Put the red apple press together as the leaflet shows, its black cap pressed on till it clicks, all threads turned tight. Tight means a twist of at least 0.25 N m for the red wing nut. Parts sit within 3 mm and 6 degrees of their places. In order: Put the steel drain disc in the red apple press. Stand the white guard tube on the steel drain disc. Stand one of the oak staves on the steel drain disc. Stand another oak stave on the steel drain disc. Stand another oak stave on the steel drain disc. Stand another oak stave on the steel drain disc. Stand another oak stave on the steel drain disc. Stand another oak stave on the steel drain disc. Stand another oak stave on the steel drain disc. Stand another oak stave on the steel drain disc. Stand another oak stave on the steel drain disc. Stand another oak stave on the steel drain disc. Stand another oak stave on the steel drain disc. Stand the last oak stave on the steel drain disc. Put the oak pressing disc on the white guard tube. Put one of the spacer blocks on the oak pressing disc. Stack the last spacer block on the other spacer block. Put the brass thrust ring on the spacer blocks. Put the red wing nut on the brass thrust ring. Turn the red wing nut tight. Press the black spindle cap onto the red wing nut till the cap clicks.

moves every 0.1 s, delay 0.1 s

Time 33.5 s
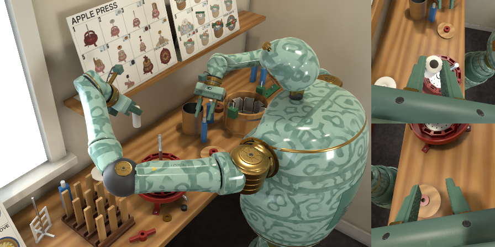C536 R520720555472575440409499541040e606678603 L466679507549571550572499431024e467664416

hold
L510501497
L520503494
L527504491
L528505491
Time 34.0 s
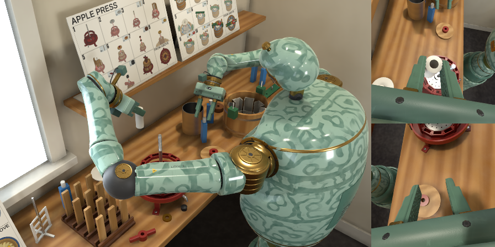C536 R520720555472575440409499541040e606678603 L470679506549571550572500431024e467665414

L528505491e504501486
L527504492
L521503493
L513504495
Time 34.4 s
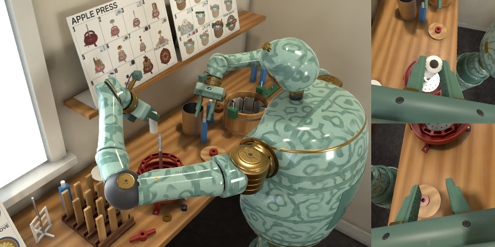C536 R520720555473575440409499541040e606678603 L482682503548572550572500431024e469666407

L506504498
L502505500
L500507500
L500508499
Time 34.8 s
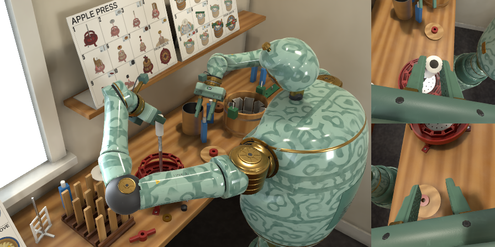C536 R520720555472575440409499541040e606678603 L485684502549571550572499431024e470667405

L501505499
hold
hold
hold
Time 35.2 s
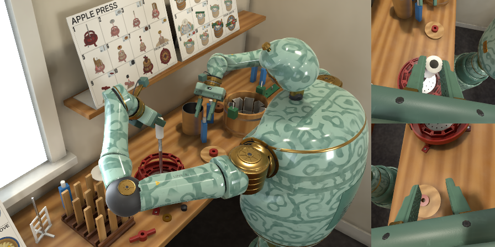C536 R520720555472575440409499541040e606678603 L485686502549571550572499431024e470668405

hold
L500515500
L500532500
L500545500
L500550499
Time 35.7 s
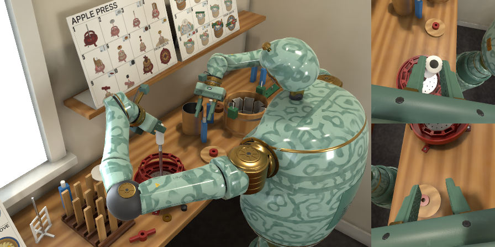C536 R520720555472575440409499541040e606678603 L485697502549571550572500431024e470672403

L500553499
L500553499
L500551499e502513498
L500547499e501511501
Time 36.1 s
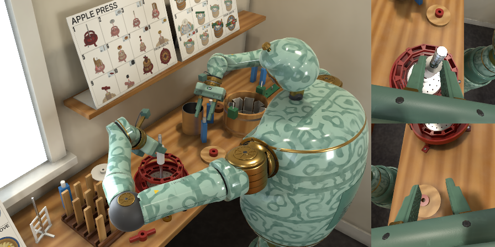C536 R520720555472575440409499541040e606678603 L485717502549571550572499430024e471678402

L501537499
L501526499
L500513500
hold
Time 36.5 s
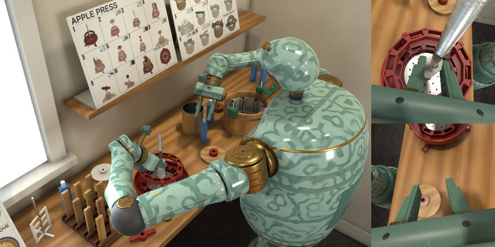C536 R520720555472575440409499541040e606678603 L485731501549571550572499431024e471682402

hold
hold
L501499499499500500519
hold
L500500500500500500500
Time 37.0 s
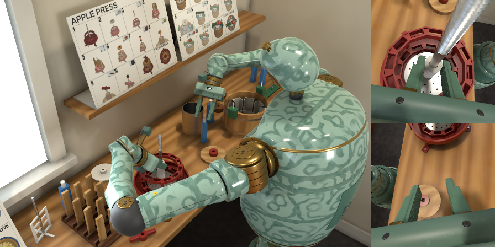C536 R520720555472575440409499541040e606678603 L485731501549571550572499431041e471682403

L500500500
hold
hold
L492490491499500501500
L480481482496500503500
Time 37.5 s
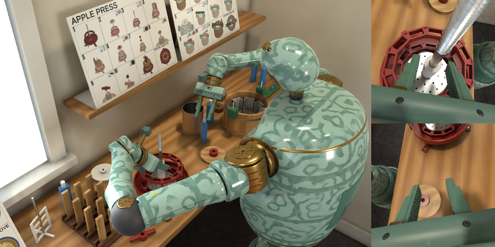C536 R520720555472575440409499541040e606678603 L485731501549571550572499431043e471682403

L464482471488499510500
L452489463480498517486
L443493458474497523500
L439495456471497525500
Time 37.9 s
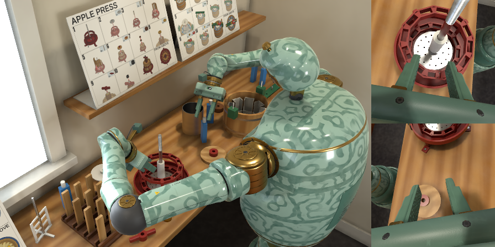C536 R520719555472575440409499541040e606678603 L472725491538584539573498432041e472676399

L443496459473497523500
L454499466478497519500
L469508477485498514500
L483516487491499508500
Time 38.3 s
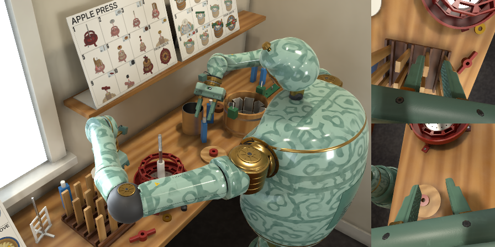C536 R520720555472575440409499541040e606678603 L448724473506600505577498436029e471670403

L493514495
L498506498
L501500500500500501500
hold
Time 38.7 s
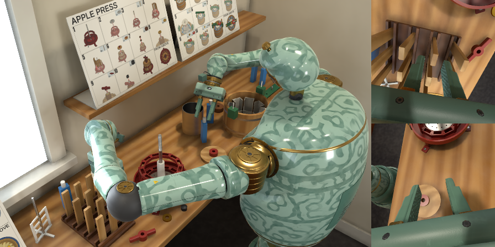C536 R520720555472575440409499541040e606678603 L445729471502600500577498436029e470670403

hold
L500500499
L500501499
L500509499e500498500
